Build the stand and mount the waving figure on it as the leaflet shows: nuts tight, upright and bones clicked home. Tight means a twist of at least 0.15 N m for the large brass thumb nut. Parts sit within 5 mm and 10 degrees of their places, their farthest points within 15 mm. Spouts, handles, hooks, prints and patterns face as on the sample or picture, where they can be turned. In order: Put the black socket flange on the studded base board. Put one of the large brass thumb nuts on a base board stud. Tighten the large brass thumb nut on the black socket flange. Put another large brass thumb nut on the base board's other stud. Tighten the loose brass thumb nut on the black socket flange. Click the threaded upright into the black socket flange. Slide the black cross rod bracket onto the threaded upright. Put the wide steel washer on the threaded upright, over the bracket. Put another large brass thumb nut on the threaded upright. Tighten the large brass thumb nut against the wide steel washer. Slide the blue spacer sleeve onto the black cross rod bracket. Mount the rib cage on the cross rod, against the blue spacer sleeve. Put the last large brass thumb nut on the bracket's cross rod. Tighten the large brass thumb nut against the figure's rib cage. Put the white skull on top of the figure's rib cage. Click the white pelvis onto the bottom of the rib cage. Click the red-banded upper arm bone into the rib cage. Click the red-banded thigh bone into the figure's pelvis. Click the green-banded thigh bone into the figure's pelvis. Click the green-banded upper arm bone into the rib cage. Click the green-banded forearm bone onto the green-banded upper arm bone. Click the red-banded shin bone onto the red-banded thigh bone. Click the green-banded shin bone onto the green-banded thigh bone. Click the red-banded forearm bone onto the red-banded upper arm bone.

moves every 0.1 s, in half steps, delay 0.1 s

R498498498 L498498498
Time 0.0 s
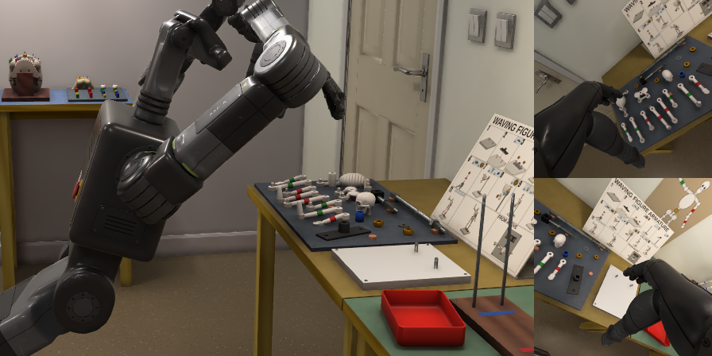C514 R519577693500600500598500520096t515488623i521606624m504606625r487607622l472604602e506546611 L499574780500600500402500480096t515512623i521394624m504394625r487393622l472396602e427578808

R497492497 L497492497
R495478495500500498500e505494505 L495478495e510494500
R493462495e505484505 L493460495502500498500e513480501
R491448498502500498500e499470506 L493448495e508468498
R493444497e495466505 L493442497e511462495
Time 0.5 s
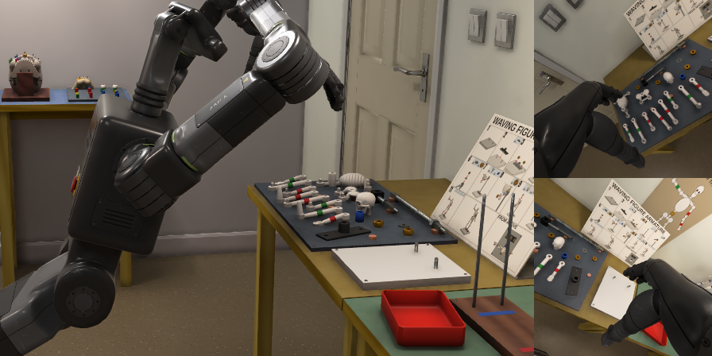C514 R518570693502600500598498520096t515488623i521606624m504606625r487607622l472604602e506542611 L498567780501600500402501480096t515512623i521394624m504394625r487393622l472396602e429574808

R497446497e493466506 L498444498e511462495
R502458498e494466501 L500456498500500500500e503464497
R502458498e492464502 L502458498e499462496
R500456498e490462500 L500456498e499462496
R500456498e490464500 L499456496e501462496
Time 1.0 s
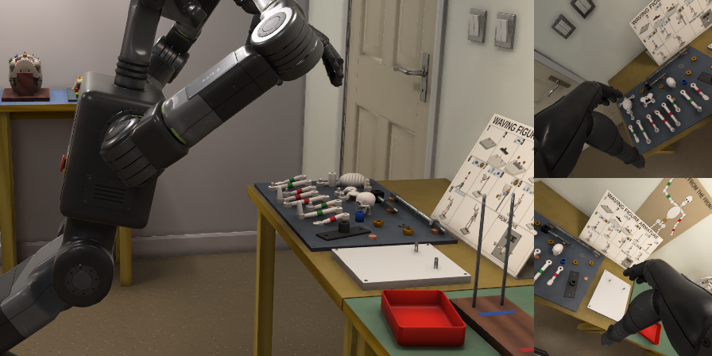C514 R518558693502600500598498520096t515488623i521606624m504606625r487607622l472604602e504532612 L497554780501600500402501480096t515512623i521394624m504394625r487393622l472396602e431564806

R500462498e492466500 L499462496e501466496
R500464498e492466502 L502460498e503466495
R502464498e494466501 L502462498e501466496
R502460498e492464502 L502458498e505466495
R502460498500500502500e492466502 L502460498500500502500e509468494
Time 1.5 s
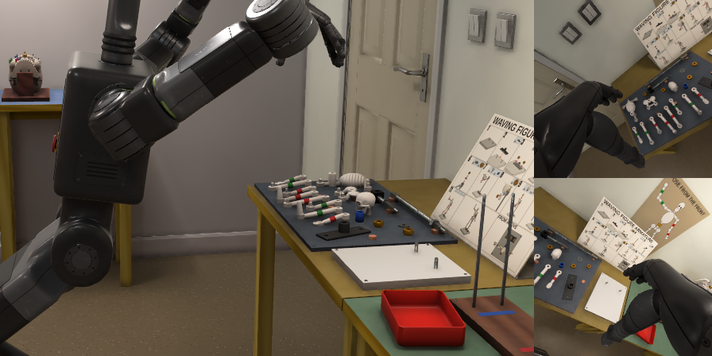C514 R518548693502600500598498520096t515488623i521606624m504606625r487607622l472604602e502523612 L498544780501600500402501480096t515512623i521394624m504394625r487393622l472396602e432555805

R502470498e497472503 L502470498e511478494
R503484497e500482502 L503484497e507490496
R502496498 L502496500e504498499
L500500498e502502500
Le502502500
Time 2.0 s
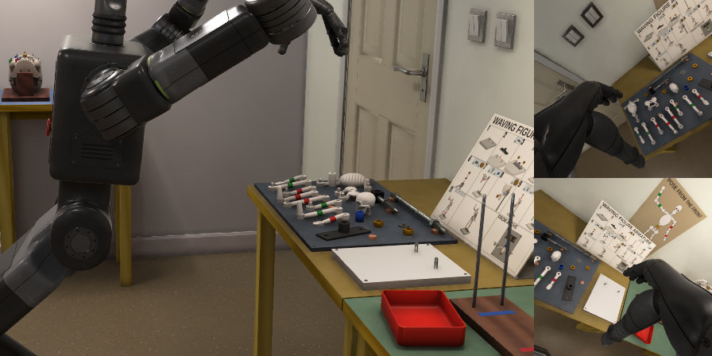C514 R519545693500600500598500520096t515488623i521606624m504606625r487607622l472604602e502520612 L499542781500600500402500480096t515512623i521394624m504394625r487393622l472396602e433552804

hold
hold
B500501497
B501504488
B502508475
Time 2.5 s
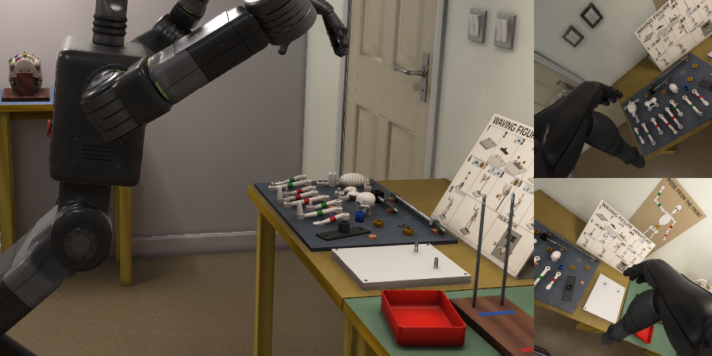C514 R519545692501600500598499519096t515488623i521606624m504606625r487607622l472604602e501520612 L499541780500600500402500481096t515512623i521394624m504394625r487393622l472396602e434552804

R500498500 B502512461
B503516449
B504519439
B505521431
B506522426
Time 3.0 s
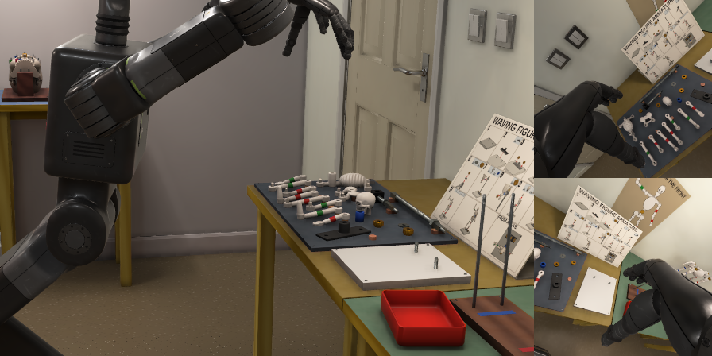C514 R522545680501600500600499499096t515488623i521606624m504606625r487607622l472604602e488520604 L520541770500600500400500501096t515512623i521394624m504394625r487393622l472396602e461552806

B506523423
B506524422
B505523426
B505522430
B505519437
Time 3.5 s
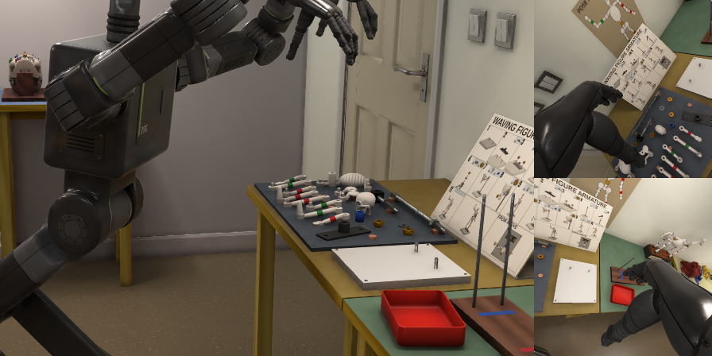C514 R522545662501600500596499472096t515488623i521606624m504606625r487607622l472604602e469520598 L545541749500600500404500528096t515512623i521394624m504394625r487393622l472396602e498552800

B504516447
B503513458
B502509470
B501505484
hold
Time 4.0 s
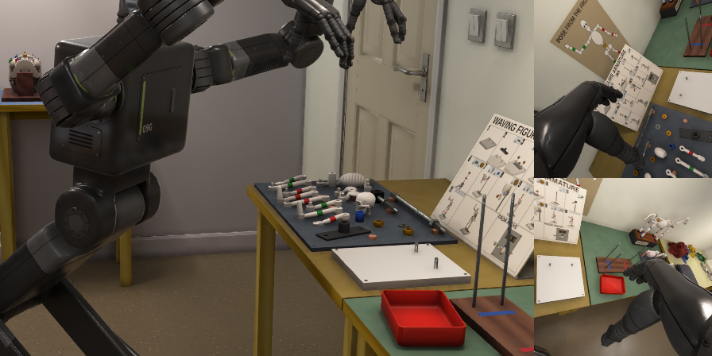C514 R520545653500600500591499459096t515488623i521606624m504606625r487607622l472604602e459520596 L555541735500600500409500541096t515512623i521394624m504394625r487393622l472396602e516552792

L496496499
hold
hold
hold
hold
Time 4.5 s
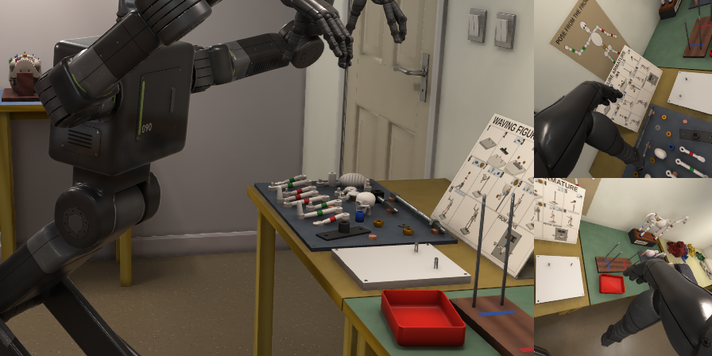C514 R520545653501600500591499459096t515488623i521606624m504606625r487607622l472604602e459520597 L555541735500600500409500541096t515512623i521394624m504394625r487393622l472396602e516552793

Li501500500r500508501l500501501
Li502500500m501500500r500538496l502520507
Lm502500500r502562471l505552498
Li502500500r502552451l507562471
Lr503524452l505539452
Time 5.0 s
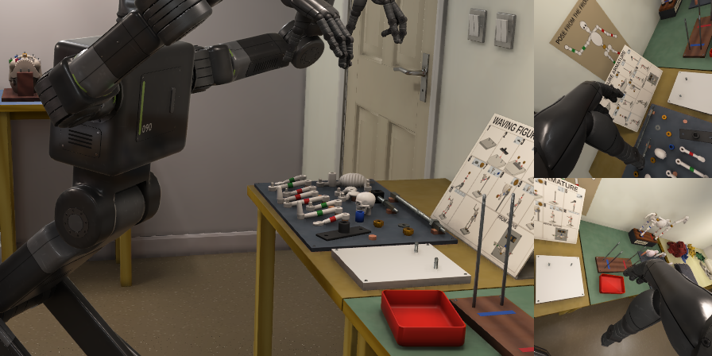C514 R520545653501600500591499459096t515488623i521606624m504606625r487607622l472604602e459520597 L555541735500600500409500541096t515512623i523395624m506394625r489456593l477450598e516552793

Ll502512464
Ll500499484
hold
R497498495 L495506497500502500500t500495501i500509501m500506500r500500499l500499497
R497498486500502500500e491492498 L494522493500504500500t500489501i500514501m500511500e484506520
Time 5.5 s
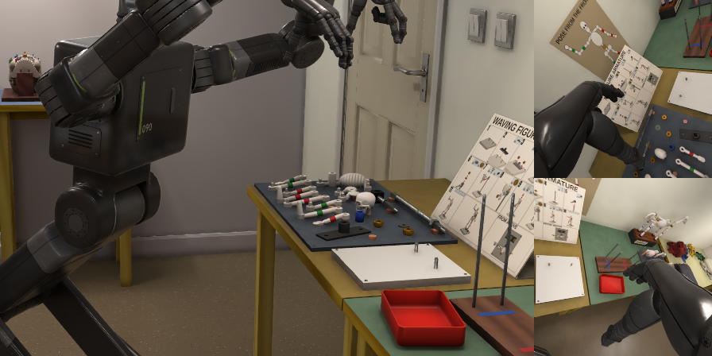C514 R520545652501600500591499459096t515488623i521606624m504606625r487607622l472604602e459520597 L555542735500600500409500542096t515511623i524397625m506395625r490460566l478461561e516552793

R496498464500510500500e475484487 L493546487500508500500t500489501i500513500m500512500e476514532
R495496431500518500500e465490471 L492566483500512498500t500487500i500511500m500512500
R491498404500524500500e460504456 L491588477500516500500t500488500i500512500m500512500
R487498386500528500500e448502452 L488606474500520500500t500488500i500512500m500512500
R480498373500530500500e436498451 L486616472500520502500t500488500i500510500m500512500
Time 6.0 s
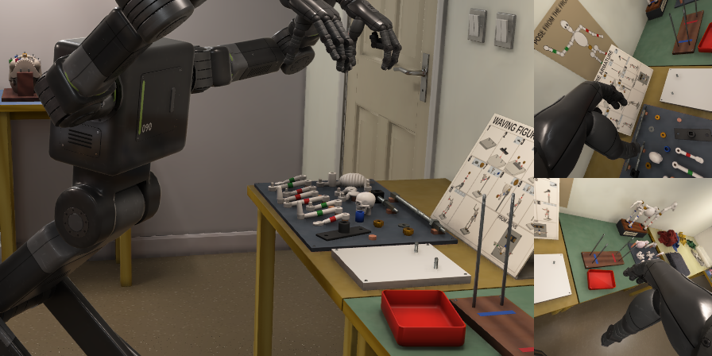C514 R519545634500600500583500445096t515488623i521606624m504606625r487607622l472604602e449518588 L553561731500600500415500552059t515491624i524420625m506416625r490460566l478461560e509559802

R469496359500534500500e429504446 L484618473500520502500t500490500i500505500m500507500
R454498346500540500500e420510444 L482620473500522500500t500497500i500503500m500505500
R440498339498542500500e409508448 L482620475500522500500t500497500m500504500
R423498337498544500500e398508455 L482620475500520500500i500502500m500502500
R407498336500546500500e393514458 L481618478500520500500t501489498i499506499m500505498r500500498l501500498
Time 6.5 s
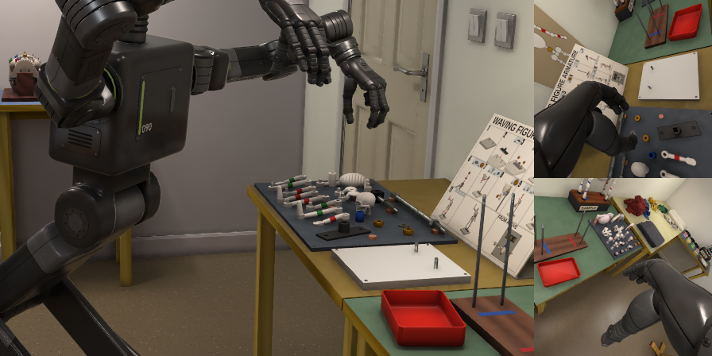C514 R506544595500600500559500419096t515488623i521606624m504606625r487607622l472604602e427520575 L550593724499600501426499567042t515482624i524426625m506425625r490460566l478461560e501565809

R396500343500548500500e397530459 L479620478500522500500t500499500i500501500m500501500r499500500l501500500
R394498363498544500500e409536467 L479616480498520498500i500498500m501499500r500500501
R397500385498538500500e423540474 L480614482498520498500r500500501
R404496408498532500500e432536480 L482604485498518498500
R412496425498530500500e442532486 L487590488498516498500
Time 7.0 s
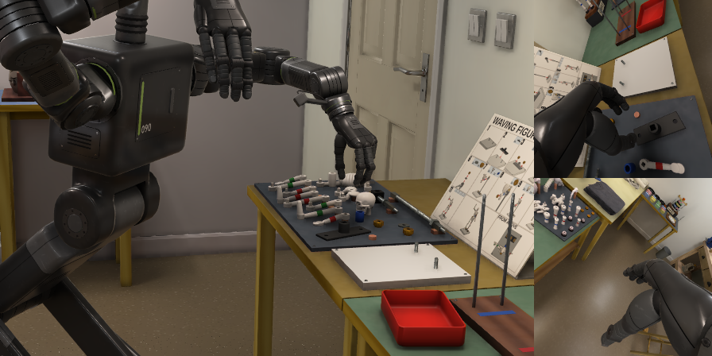C514 R480545561501600500526500403096t515488623i521606624m504606625r487607622l472604602e403529567 L545623719500600500439499580040t515481624i524426625m507425625r490460566l479461560e499569810

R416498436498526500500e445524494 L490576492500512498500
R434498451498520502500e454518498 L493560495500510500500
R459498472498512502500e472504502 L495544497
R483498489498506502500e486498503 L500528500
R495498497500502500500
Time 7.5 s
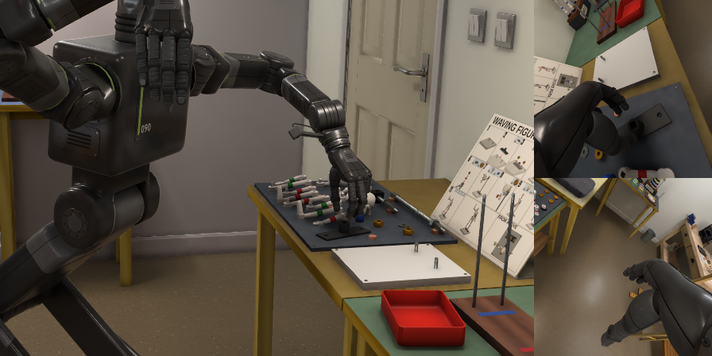C514 R465545550500600499510499401096t515488623i521606624m504606625r487607622l472604602e393533566 L543638718500600500445500584041t515481624i524425625m507425625r490460566l479461560e500573809

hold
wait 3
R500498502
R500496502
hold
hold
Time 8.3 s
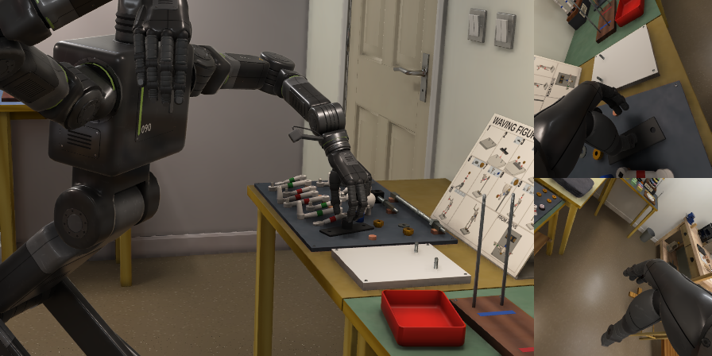C514 R465545550500600500510500401096t515488623i521606624m504606625r487607622l472604602e393533566 L543639718500600500445500584041t515481624i524425625m507425625r490460566l479461560e500573809

hold
L501490504500496500500
L502482510500490500500
L505482521500482500500
L508488529500476500500
L508494529500474500500
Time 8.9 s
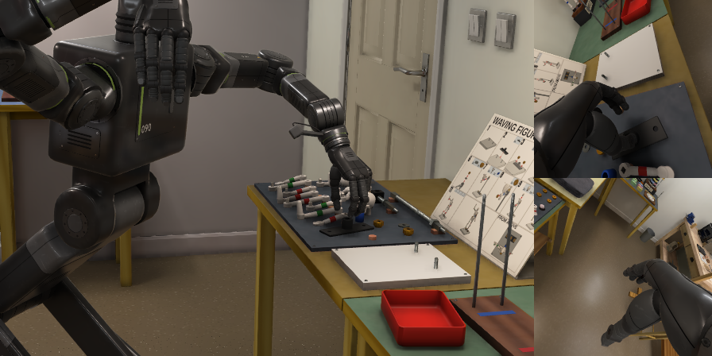C514 R465544550500600500510500401096t515488623i521606624m504606625r487607622l472604602e393533566 L544636721500600500438500578041t515481624i524425625m507425625r490460566l479461560e498571811

L509500525500476498500
L507512515500484500500
L502520508500492500500
L500516502
hold
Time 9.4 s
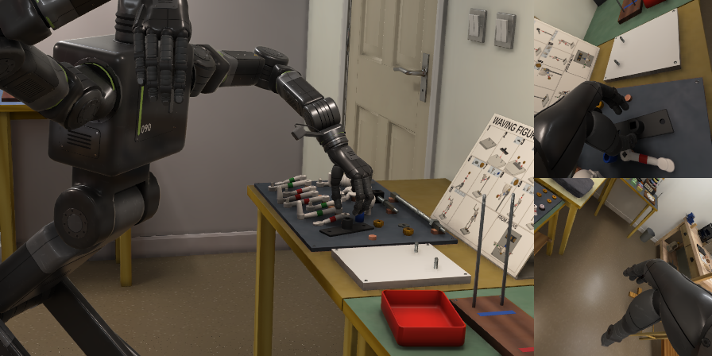C514 R465544550500600500510500401096t515488623i521606624m504606625r487607622l472604602e393533566 L545638725500600500427500568041t515481624i524425625m507425625r490460566l479461560e496571812

hold
hold
L500514500
L500530500t500498500i500502500m500502500
L498536500t500495499m500501500
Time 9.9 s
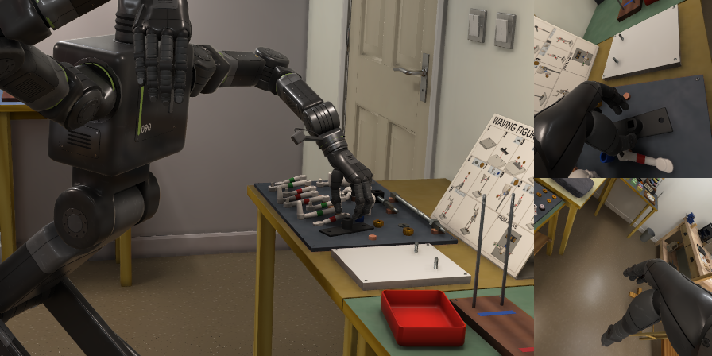C514 R465544550500600500510500401096t515488623i521606624m504606625r487607622l472604602e393533566 L546642725500600500427500568040t515481624i524426625m507426625r490460566l479461560e497572811

L500530500t500499500m500501500
L500518500
hold
hold
Lt500498500i500502500m500502500
Lt500492500i500508500m500508500
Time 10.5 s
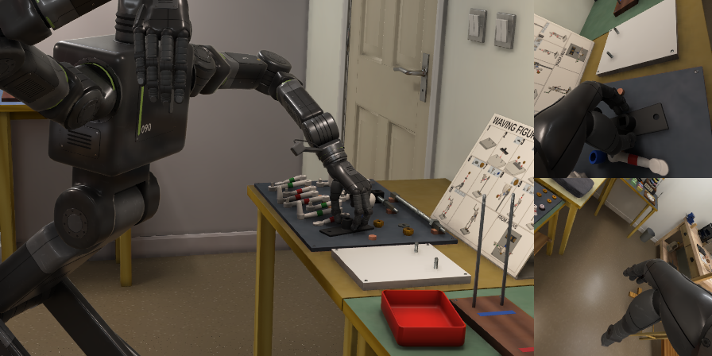C514 R465544550500600500510500401096t515488623i521606624m504606625r487607622l472604602e393533566 L545646725500600500427500568037t515479624i524428625m507427625r490460566l479461560e497573810

Lt500488500i500511500m500511500
Lt500489500i500511500m500511500
Lt500498499i500501500m499500500
Lt501492497i499502498m499501498r500500498l500500498
Lt502483494i498506497m499505497r500500497
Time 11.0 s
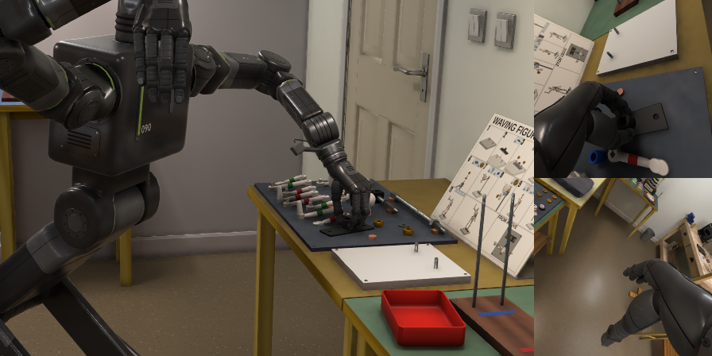C514 R465544550500600500510500401096t515488623i521606624m504606625r487607622l472604602e393533566 L545646725500600500427500568020t515471624i524436625m506435625r490460566l479461559e497573810

Lt502480493i498509497m500508497r500500497l500500497
Lm500508497r500500497
Lt501481494i499511497m500509497r500500497l501499498
Lr500500497l501499498
Lr500500497l500499498
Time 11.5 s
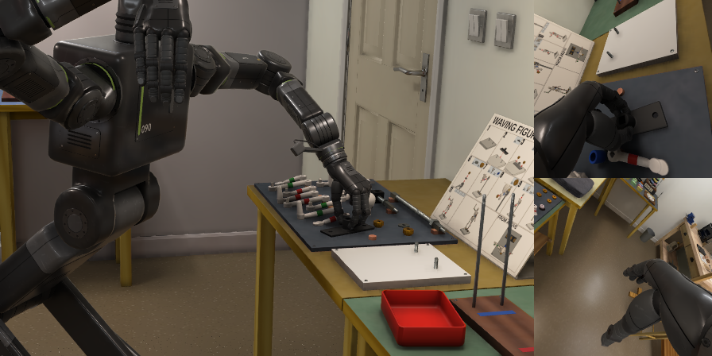C514 R465544550500600500510500401096t515488623i521606624m504606625r487607622l472604602e393533566 L546646725500600500427500568017t515469624i524437625m506436624r490460561l479460556e497573810

hold
L500496500r500499497l500500498
L500482500
L502466498500498500500l500499498
L511458483500486502500
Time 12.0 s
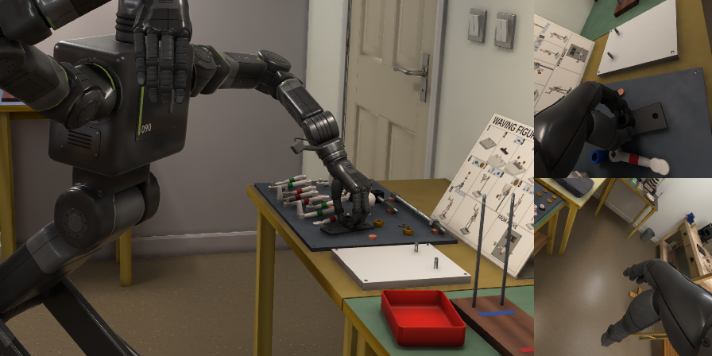C514 R465544550500600500510500401096t515488623i521606624m504606625r487607622l472604602e393533566 L546643725500600500427500568017t515469624i524437625m506436625r490459557l478459552e497573811

L521460467500472502500m500509496r499499499l500499499
L535466447500462502500
L547472436502456502500
L556476426500452500500r500498499
L557478424500450500500
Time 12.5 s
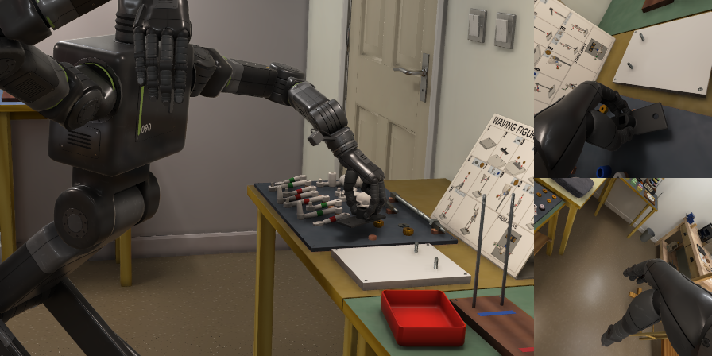C514 R465544550500600500510500401096t515488623i521606624m504606625r487607622l472604602e393533566 L555636712498600500408498540017t515469624i524437625m506436625r490458556l478458551e510582798

R498498500 L557478422500450500500
L557480422500452498500
L555484424502452498500
L554486427502452498500e547514379
L552486427500452498500e539506377
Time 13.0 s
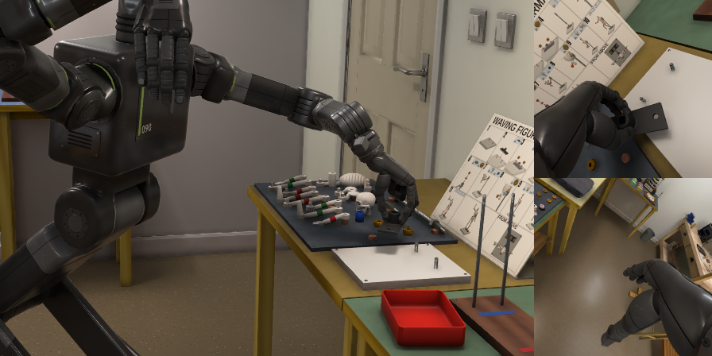C514 R465544550500600500510500401096t515488623i521606624m504606625r487607622l472604602e393533566 L570632691498600500400498497017t515469624i524437625m506436625r490457556l478458551e526590768

L548488430500452498500e527502379
L540494438502456498500e518500387
L534500450502460498500e509498400
L526506461502466498500e502498418
L520508471500472498500
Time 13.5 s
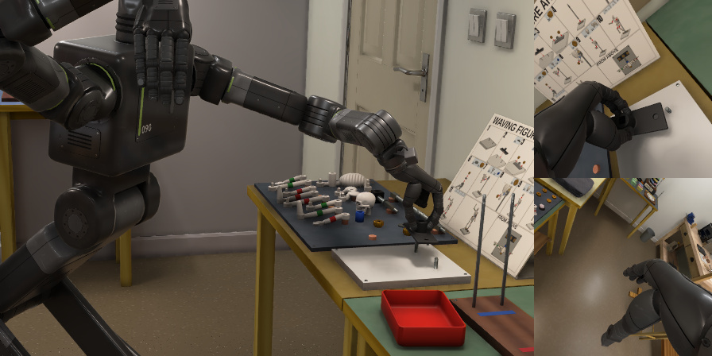C514 R465544550500600500510500401096t515488623i521606624m504606625r487607622l472604602e393533566 L580632676500600500409500459017t515469624i524437625m506436625r490457556l478458551e529590740

L511518485500482498500
L505522495
L500516502
hold
hold
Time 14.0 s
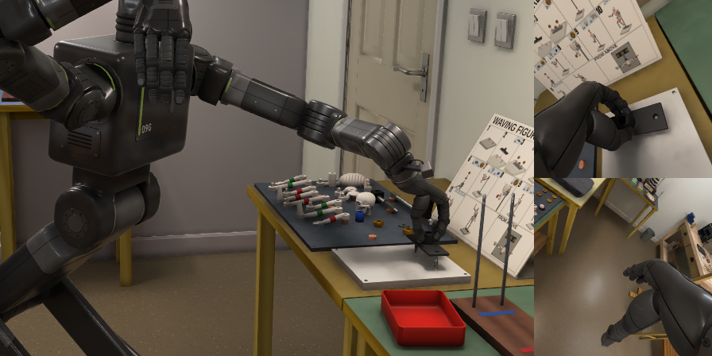C514 R465545550500600500510500401096t515488623i521606624m504606625r487607622l472604602e393533566 L582637674500600500412500452017t515469624i524437625m506436625r490457556l478458551e529592735

hold
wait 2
L499496504
Lt503481493
hold
hold
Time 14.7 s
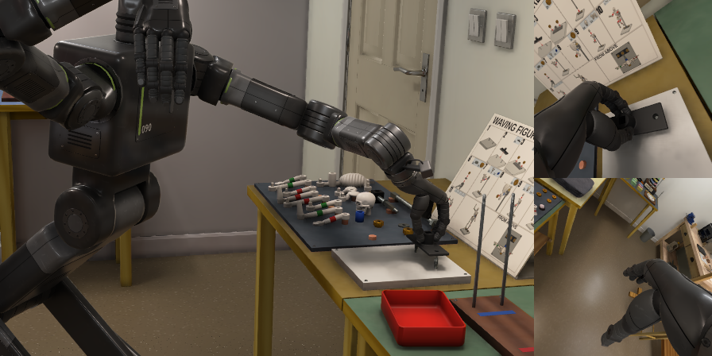C514 R465545550500600500510500401096t515488623i521606624m504606625r487607622l472604602e393533566 L582636674500600500412500452017t515469624i524437625m506436625r490457556l478458551e529592735

L498498502500498500500
L497502505500496498500
L497504505499496496500
L497506505
L498508502
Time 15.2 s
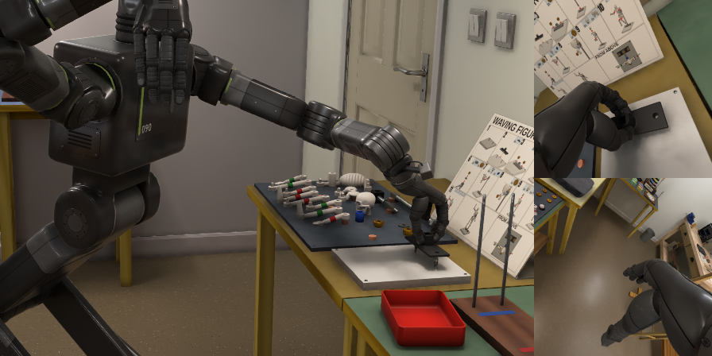C514 R465545550500600500510500401096t515488623i521606624m504606625r487607622l472604602e393533566 L582638674502600500413501450017t516469624i524437625m506436625r490457556l478458551e528593735

L498508502
L498508502
L498508502
L498510502
L498508500
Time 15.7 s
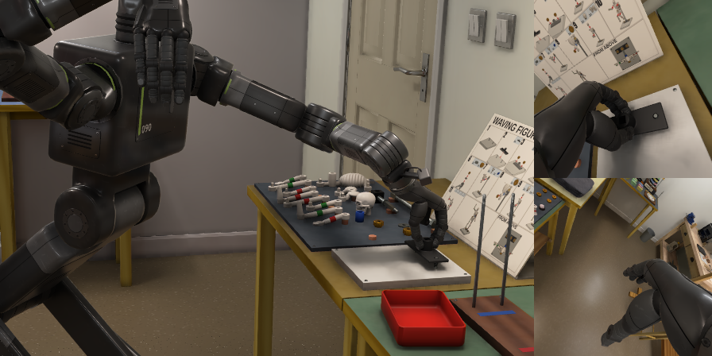C514 R465545550500600500510500401096t515488623i521606624m504606625r487607622l472604602e393533566 L582641674502600500413502450017t516469624i524437625m506436624r490457556l478458551e528594735

L498508500
L498506502
L498508502
L498508502
L498508502
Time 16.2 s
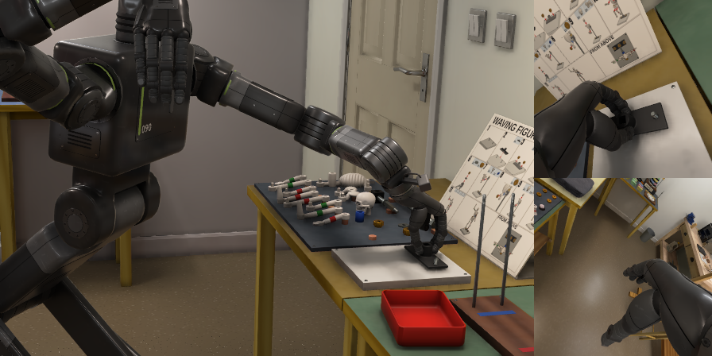C514 R465545550500600500510500401096t515488623i521606624m504606625r487607622l472604602e393533566 L582644674502600500413502450017t516469624i524437625m506436624r490457556l478458551e527596735

L498508502
L498508502
L498496502t502482494i498511496
hold
hold
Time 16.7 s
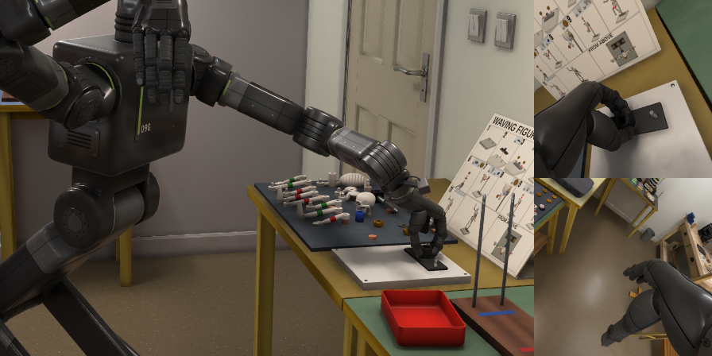C514 R465545550500600500510500401096t515488623i521606624m504606625r487607622l472604602e393533566 L582644674502600500413502450017t516469623i524437625m506436624r490457556l478458551e527596735

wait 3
L498498502t501486496i498509498m499507498
Lt500495499i499503499m500502499
Lt500501500i500499500m500499500
Lt500501500i500499500
Lt500502500i500498500m500498500
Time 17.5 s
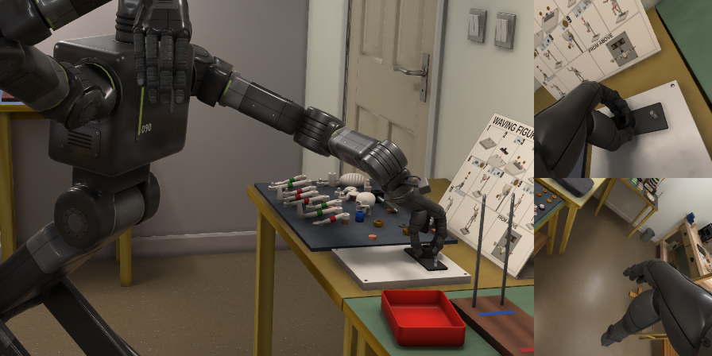C514 R465545550500600500510500401096t515488623i521606624m504606625r487607622l472604602e393533566 L582644674502600500413502450022t515471624i524434625m506434625r490457556l478458551e527596735

Lt500502500i500498500m500498500
Lt500503500i500497500m500497500
Lm500498500
Lt500503500r500502504l501502502
Li500499500m500499500l500501503
L500496500t500504500i500497500m500497500r500502507l500502505
